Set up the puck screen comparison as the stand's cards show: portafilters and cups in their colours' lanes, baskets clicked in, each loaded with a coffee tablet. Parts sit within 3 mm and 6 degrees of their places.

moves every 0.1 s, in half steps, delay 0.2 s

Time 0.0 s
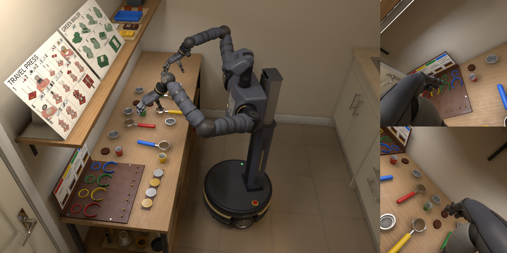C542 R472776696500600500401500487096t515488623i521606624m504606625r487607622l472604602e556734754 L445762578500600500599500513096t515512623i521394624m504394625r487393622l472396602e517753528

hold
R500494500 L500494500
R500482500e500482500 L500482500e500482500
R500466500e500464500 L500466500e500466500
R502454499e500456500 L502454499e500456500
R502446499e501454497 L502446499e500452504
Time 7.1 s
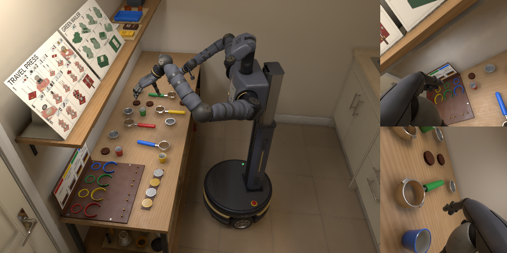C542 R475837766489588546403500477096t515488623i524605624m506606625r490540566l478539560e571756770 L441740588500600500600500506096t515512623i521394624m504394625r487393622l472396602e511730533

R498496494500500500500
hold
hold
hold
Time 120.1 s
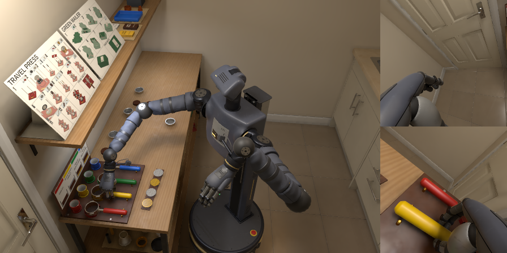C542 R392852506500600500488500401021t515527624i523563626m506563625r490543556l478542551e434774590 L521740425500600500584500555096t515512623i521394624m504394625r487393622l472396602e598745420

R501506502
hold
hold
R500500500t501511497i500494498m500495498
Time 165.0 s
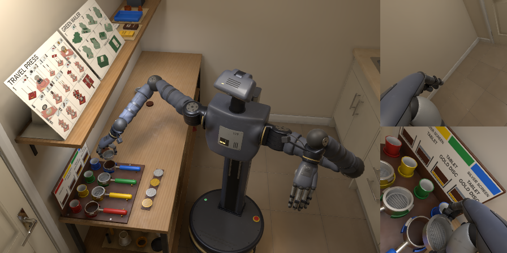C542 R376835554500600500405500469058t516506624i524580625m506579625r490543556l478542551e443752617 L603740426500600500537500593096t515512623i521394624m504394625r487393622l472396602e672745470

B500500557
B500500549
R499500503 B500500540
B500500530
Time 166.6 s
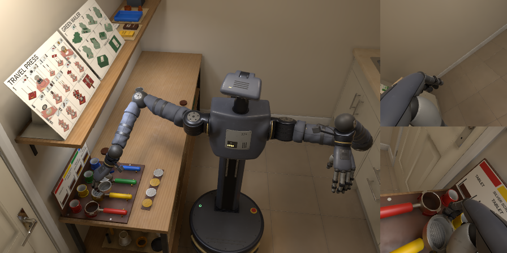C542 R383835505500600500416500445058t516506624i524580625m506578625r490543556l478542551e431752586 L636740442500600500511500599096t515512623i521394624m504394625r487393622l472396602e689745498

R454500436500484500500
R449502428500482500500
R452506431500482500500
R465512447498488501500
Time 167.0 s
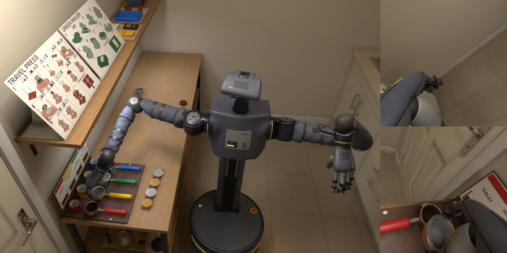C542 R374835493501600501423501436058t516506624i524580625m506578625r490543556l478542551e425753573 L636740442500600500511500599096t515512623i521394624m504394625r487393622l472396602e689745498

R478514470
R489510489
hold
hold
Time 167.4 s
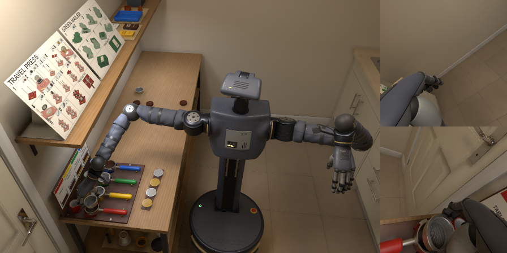C542 R368838485501600500426500432058t516506624i524580625m506578625r490543556l478542551e422756564 L636740442500600500511500599096t515512623i521394624m504394625r487393622l472396602e689745498

hold
R497512499501500508500
R495522498501500513500
R499522498500498511500
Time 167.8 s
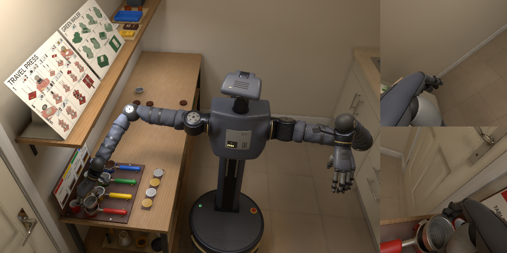C542 R368840485497600500427498432058t516506624i524580625m506578625r490543556l478542551e422756564 L636740442500600500511500599096t515512623i521394624m504394625r487393622l472396602e689745498

R502518499501500508500
R502516499
R500516500
R498516501
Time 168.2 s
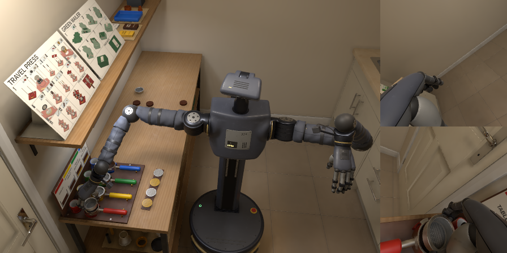C542 R367844484492600501427494432058t516506624i524580625m506578625r490543556l478542551e422756562 L636740442500600500511500599096t515512623i521394624m504394625r487393622l472396602e689745498

R500516500
hold
R501502502
hold
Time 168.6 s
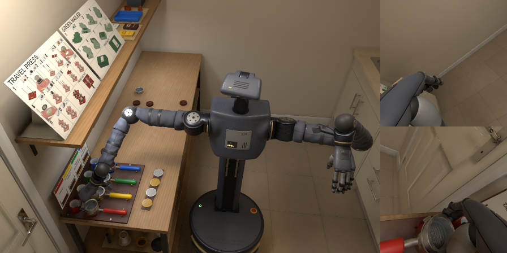C542 R367846484492600501427495432058t516506624i524580625m506579625r490543556l478542551e421757561 L636740442500600500511500599096t515512623i521394624m504394625r487393622l472396602e689745498

R500500500
Rt500510500i500495500m499495500
Rt500503500i500498500m500498500
Rt500499500i500501500m500501500
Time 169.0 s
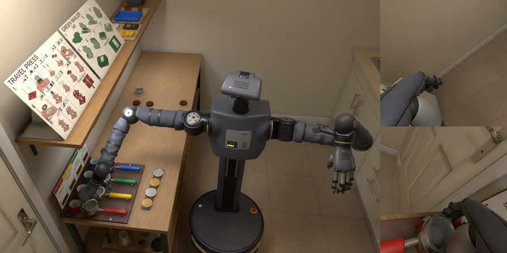C542 R367846484492600501427495432059t516506624i524580625m506579625r490543556l478542551e421757561 L636740442500600500511500599096t515512623i521394624m504394625r487393622l472396602e689745498

Rt500498500i500502500m500502500
Rt500497500i500503500m500504500
Rt500496500i500504500m500504500
Rt500492500i499511500m500512500r500498503l500499504
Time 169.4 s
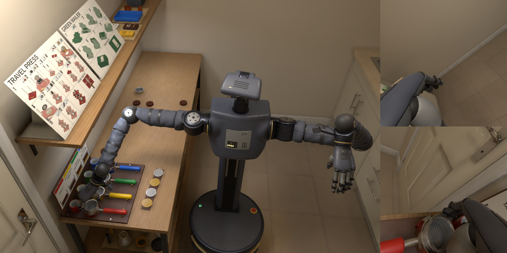C542 R367846484492600501427495432064t515503624i524583625m506581625r490543556l478542551e421757560 L636740442500600500511500599096t515512623i521394624m504394625r487393622l472396602e689745498

Rt500494500r500498506l500499503
Rt500498500m500508500r500499504l501498506
Rt500503500r500500502l500500503
Rr500500502l500500503
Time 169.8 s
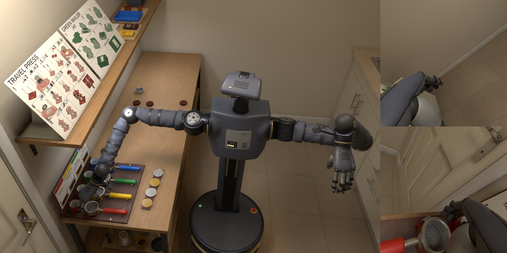C542 R367846484492600501427494432081t515496624i524593625m506592625r490541561l478540554e421757560 L636740442500600500511500599096t515512623i521394624m504394625r487393622l472396602e689745498

R500498500l500500502
Rr500500502
R500498500r500500502
R500496500499500498500r500500502l501500501
R498490501499500492500r500500502
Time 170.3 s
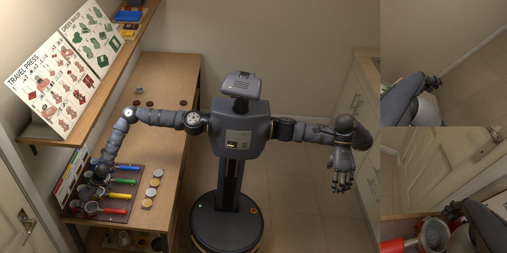C542 R367846484492600501427494432079t516500624i524593625m506593625r490541563l478540558e421757561 L636740442500600500511500599096t515512623i521394624m504394625r487393622l472396602e689745498

R496484501499500485500
R498488501499498487500r500499501l500499501
Rr500499501
hold
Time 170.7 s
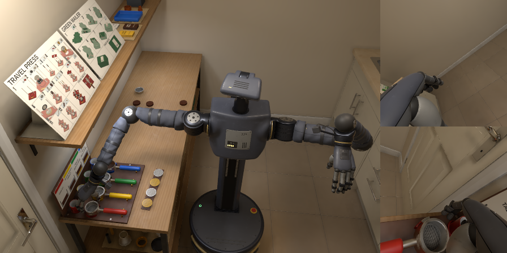C542 R367844485500600500427500432079t516500624i524594625m506593625r490541565l479540559e422756561 L636740442500600500511500599096t515512623i521394624m504394625r487393622l472396602e689745498

hold
R504500500t499509500i500491500m500492500
R506500500t499513500i500487500m500488500
Rm500489500
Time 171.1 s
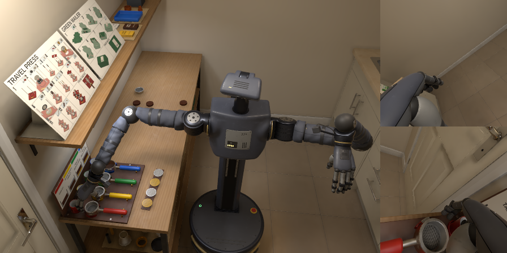C542 R368844484500600500427500431075t515501624i523592625m506592626r490540566l478539560e422756561 L636740442500600500511500599096t515512623i521394624m504394625r487393622l472396602e689745498

Rt500506500i500498500m500498499
R500502500t500501500i500498500m500498500
Rt501503500i500497500m500497500
R500502500t501512499i500492500m500492499r500501498l501501498
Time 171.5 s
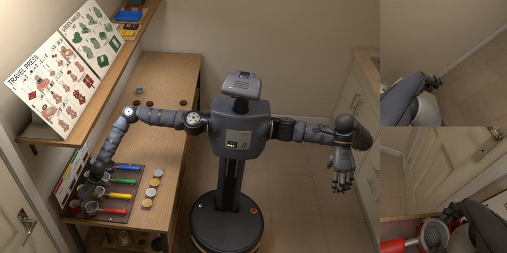C542 R368844484500600500427500432055t515512624i524582625m506583625r490540566l478539560e422756561 L636740442500600500511500599096t515512623i521394624m504394625r487393622l472396602e689745498

R500502500t500504500i500498500m500498500r500501500l501500500
R500506500t500498500i500502500m500502500r500500501
R500512500
R500514500m500502500
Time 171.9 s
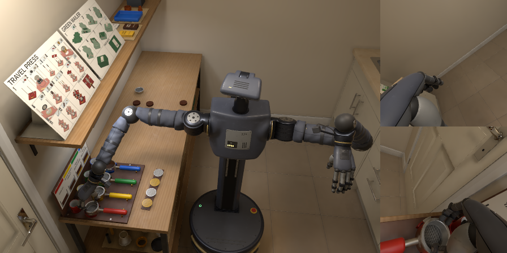C542 R368844484500600500427500432044t515519624i524577625m506578625r490541565l479539559e421756561 L636740442500600500511500599096t515512623i521394624m504394625r487393622l472396602e689745498

R503516501t500498500
R503522501
R501528502t500497501
R501534502m501501501
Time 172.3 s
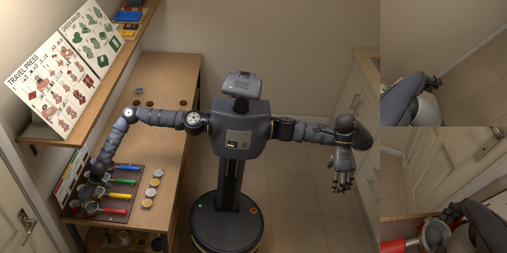C542 R368845484500600499427499432050t515515624i524580625m506580625r490540566l479539560e421757560 L636740442500600500511500599096t515512623i521394624m504394625r487393622l472396602e689745498

R501540502
R501546502m501502502
R498552505t502496501
R498552505t503495501
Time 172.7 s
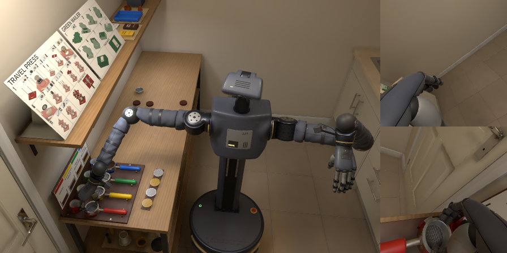C542 R368846484500600499427499432050t513516624i524580625m506580625r490540566l479539560e421757559 L637740442500600500511500599096t515512623i521394624m504394625r487393622l472396602e689745498

R498550505t504495501
R497528503t504494501
R497504503
R497482503t504492501m500500502
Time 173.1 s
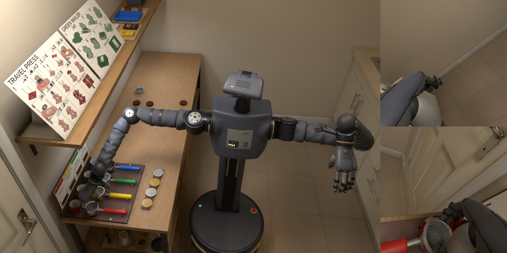C542 R369846484500600499427500432050t513516624i524580625m506581625r490540566l479539560e421757559 L637741442499600500511500599096t515512623i521394624m504394625r487393622l472396602e689746498

R499462503t502496500
R503454501t499502500e503496525
R504462500m500499499e505500518
R500482500t498503500
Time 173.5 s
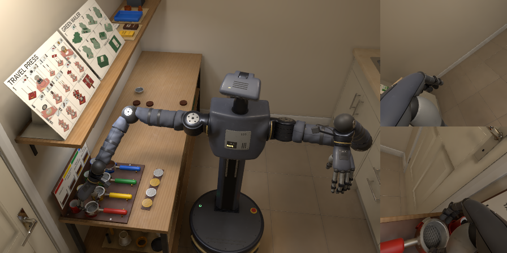C542 R368839484500600500427500432056t517510625i524580625m507581627r490540566l479539560e422756563 L636740442500600500511500599096t515512623i521394624m504394625r487393622l472396602e689745498

hold
hold
hold
R513490506t500496500i500505500m500505500
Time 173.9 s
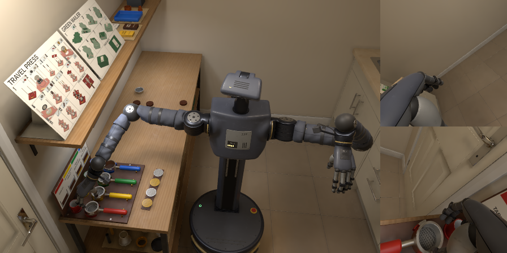C542 R368837484500600500427500432053t515513625i524580625m507580626r490540566l479539560e422756564 L636740442500600500511500599096t515512623i521394624m504394625r487393622l472396602e689745498

R528484511t500488500i500513500m500513500
R546488521t500485500i500515500m500515500
R558496527
R550504524
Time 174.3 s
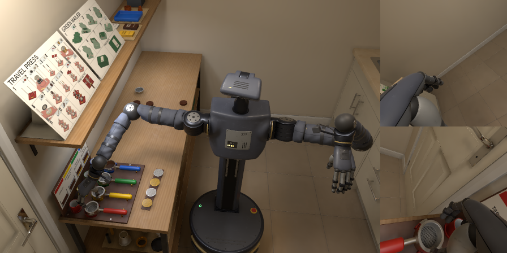C542 R372835486500600500427500432068t515506625i524589626m507589626r490540566l479539560e424754569 L636740442500600500511500599096t515512623i521394624m504394625r487393622l472396602e689745498

R536508516
R520506507
hold
hold
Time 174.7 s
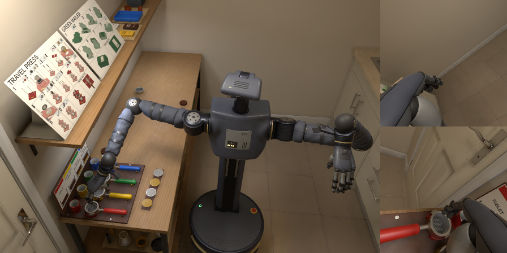C542 R382836490500600500427500432084t515497625i524596625m507596626r490540566l479539560e426752575 L636740442500600500511500599096t515512623i521394624m504394625r487393622l472396602e689745498

hold
B499500500
B493500500
B482500500
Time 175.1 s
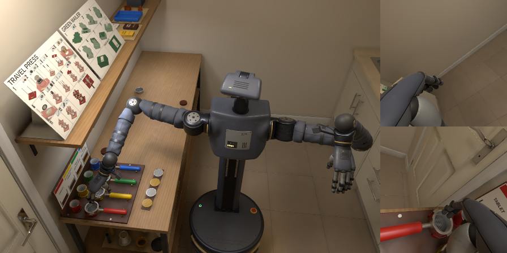C542 R382836490500600500427500432084t515497625i524596625m507596626r490540566l479539560e426752575 L636740442500600500511500599096t515512623i521394624m504394625r487393622l472396602e689745498

B468500500
B456500500
B447500500
R500498506 B441500500
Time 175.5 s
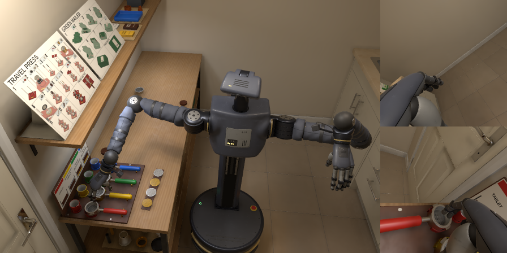C542 R383836499500600501427500432084t515497625i524596625m507596626r490540566l479539560e427752587 L637741450500600501511499599096t515512623i521394624m504394625r487393622l472396602e690745511

B438500501
B438500501
B442500500
B448500500
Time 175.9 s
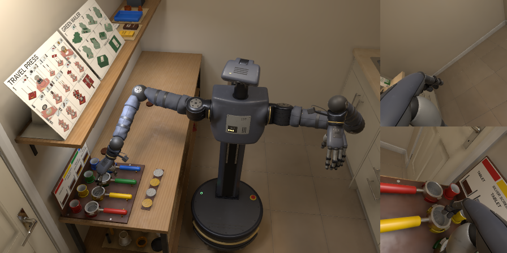C542 R386836526500600500427500431084t515497625i524596625m507596626r490540566l479539560e430752613 L640740477500600500511500599096t515512623i521394624m504394625r487393622l472396602e693745537

B457500500
B468500500
B480500500
B493500499
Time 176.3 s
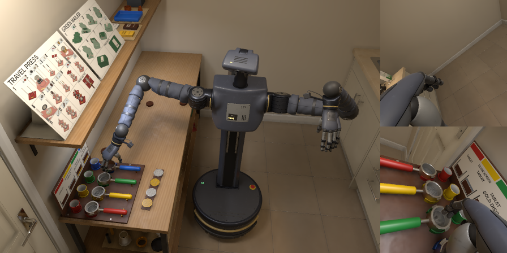C542 R388836547500600500427500431084t515497625i524596625m507596626r490540566l479539560e432752632 L642740499500600500511500599096t515512623i521394624m504394625r487393622l472396602e695745556

B500500493
B501500483
B500500471
R498500507 L498498505 B500500461
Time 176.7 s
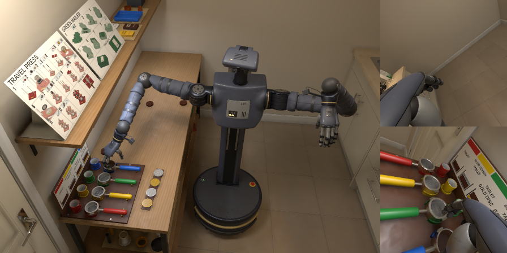C542 R388836552500600500426500432084t515497625i524596625m507596626r490540566l479539560e433752637 L641740500500600500512500599096t515512623i521394624m504394625r487393622l472396602e694745555

B500500452
R499500503500502500500 L497500499 B500500443
R500500500 B500500436
B500500430
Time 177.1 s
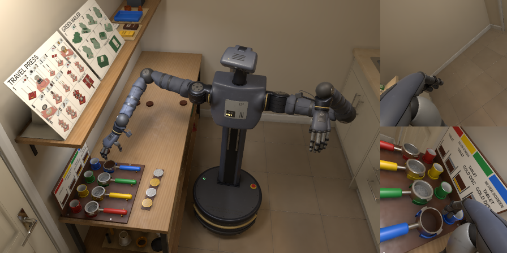C542 R381836576500600500418500442084t515497625i524596625m507596626r490540566l479539560e437752656 L626740492500600500525500597096t515512623i521394624m504394625r487393622l472396602e685745538

R499500503 L499498503 B500500426
L499498503 B500500423
B500500421
B500500420
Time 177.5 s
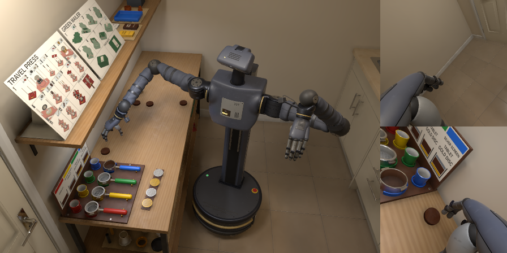C542 R377836616500600500408500462084t515497625i524596625m507596626r490540566l479539560e449752683 L598740482500600500545500589096t515512623i521394624m504394625r487393622l472396602e664745514

B500500421
B500500424
B500500429
B500500435
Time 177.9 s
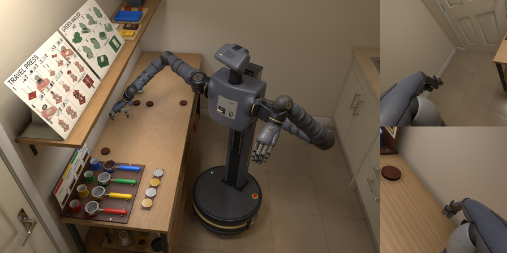C542 R382836661500600500401500485084t515497625i524596625m507596626r490540566l479539560e469752709 L565740478500600500565500576096t515512623i521394624m504394625r487393622l472396602e638745494

B500500442
R501500497 L502500499 B500500450
B500500459
B500500469
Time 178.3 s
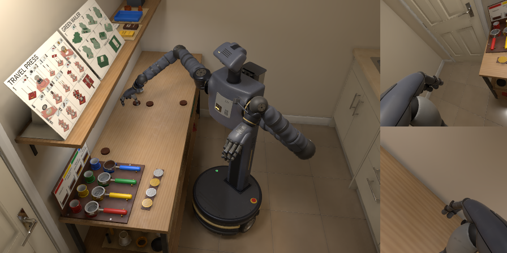C542 R396836699500600500400500505084t515497625i524596625m507596626r490540566l479539560e487752725 L537740482500600500579500561096t515512623i521394624m504394625r487393622l472396602e615745483

R499498498 L502500499 B500500479
L504500499 B500500490
R499500496
hold
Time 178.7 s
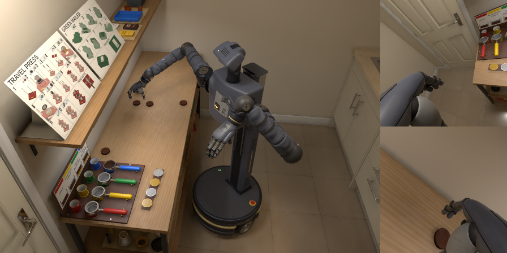C542 R402836710500600500401500512084t515497625i524596625m507596626r490540566l479539560e495752731 L528740484500600500583500556096t515512623i521394624m504394625r487393622l472396602e606745480

hold
L500500500
hold
hold
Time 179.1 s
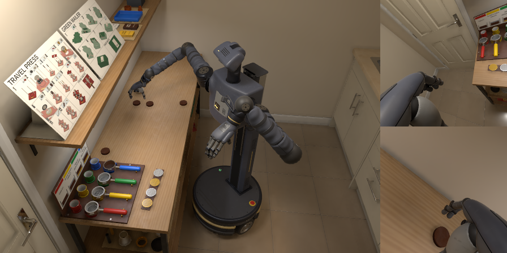C542 R402836710500600500401500512084t515497625i524596625m507596626r490540566l479539560e494752730 L529740484500600500583500556096t515512623i521394624m504394625r487393622l472396602e606745480

R498500518500502500500
R496500540500506500500
R492500567500512500500
R489500588500516500500
R487500601500520500500
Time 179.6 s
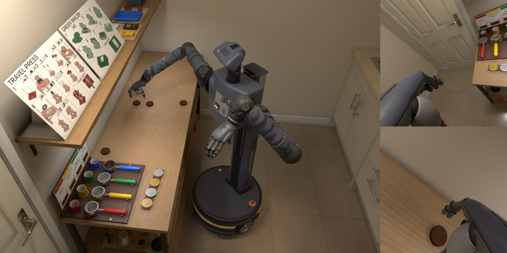C542 R401836715500600500401500515084t515497625i524596625m507596626r490540566l479539560e495752731 L529740484500600500583500556096t515512623i521394624m504394625r487393622l472396602e606745480

R489500605500522500500
R487500606500522500500
R487502606501522502500e483516496
R487510601503522501500e476522492
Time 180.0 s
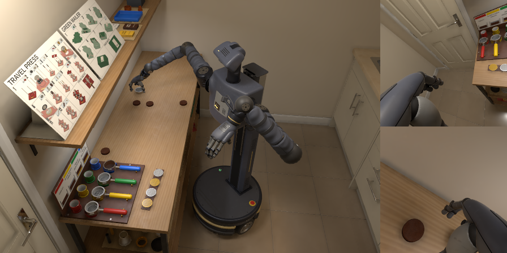C542 R398836740500600499405501532084t515497625i524596625m507596626r490540566l479539560e493752730 L529740484500600500583500556096t515512623i521394624m504394625r487393622l472396602e606745480

R488520592500520500500
R492528563500512500500
R495528536503506501500
R499518513
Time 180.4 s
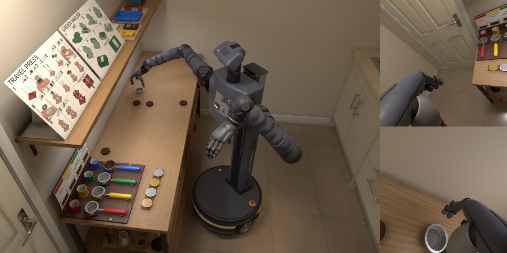C542 R396839758500600499410501544084t515497625i524596625m507596626r490540566l479539560e486757727 L529740484500600500583500556096t515512623i521394624m504394625r487393622l472396602e606745480

R500504504
R500500500500500500500
hold
hold
